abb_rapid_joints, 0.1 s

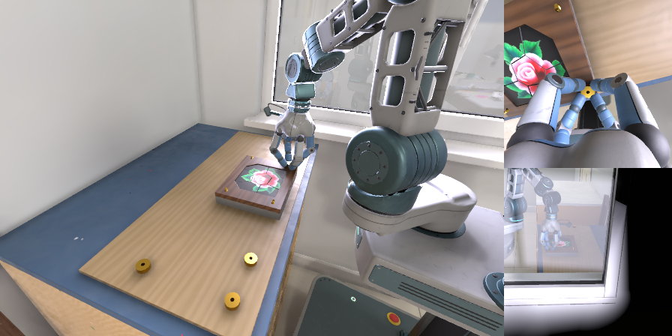R joints -49 85 2 129 0 50 107, 399 -44 60, 0 0 -100, -80 -60 0, 19, tips 0 -19 156, 19 0 156, 0 19 156, -19 0 156. Torso joints 528. Base. Camera 216 545 393, 40 -76 -51, -87 -49 4
MoveAbsJ [-48.5,85.0,1.6,128.9,-0.1,49.6,106.9], vmax, fine, tool0;
g_MoveTo 19.3;
Set_thumb [0.0,-19.2,155.7];
Set_index [19.0,0.0,156.2];
Set_middle [0.0,19.1,156.4];
Set_ring [-19.2,0.0,156.1];
Set_torso [527.7];
Set_base [0.0,0.0,0.0];

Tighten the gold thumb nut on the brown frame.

MoveAbsJ [-48.5,84.9,1.6,128.9,-0.1,49.5,117.9], vmax, fine, tool0;
g_MoveTo 4.2;
Set_thumb [0.0,-6.0,149.5];
Set_index [-4.0,0.0,143.2];
Set_middle [0.0,-3.9,143.4];
Set_ring [3.0,0.0,143.9];
